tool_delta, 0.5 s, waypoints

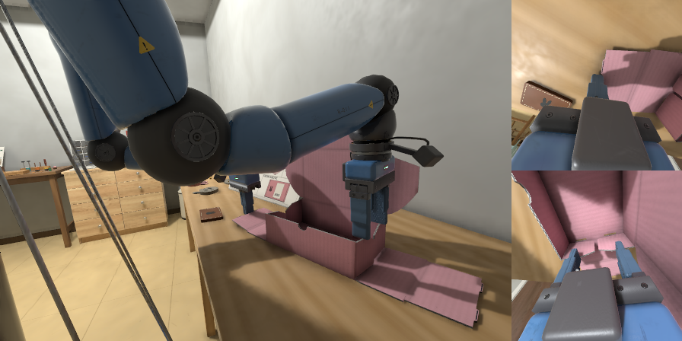R 201 186 399, 2 100 0, 75 -2 67, 67. L -39 241 669, 6 100 7, 62 2 -79, 0. Base. Camera 264, -1 18 98, 100 7 0

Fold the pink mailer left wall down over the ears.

R500498512502501500501 L501515477499521477500 B500500500
